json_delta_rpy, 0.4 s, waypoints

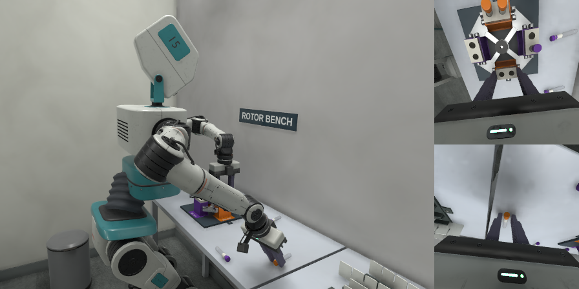R 290 -492 713, 56 9 -82, -16 99 0, 25. L 319 -127 781, 0 0 -100, 100 1 0, 55. Base. Camera -306 -1068 1232, 52 84 -18, 85 -52 3

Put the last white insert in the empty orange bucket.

{"right": {"position": {"x": -0.1, "y": -0.2, "z": 0.0}, "rotation": {"roll": -0.2, "pitch": 0.1, "yaw": 0.2}, "grip": 0.10}, "left": {"position": {"x": 0.2, "y": 0.8, "z": -3.0}, "rotation": {"roll": -0.2, "pitch": 0.0, "yaw": -0.6}, "grip": 0.57}, "base": {"forward": -0.1, "left": 0.0, "turn_left": 0.0}}
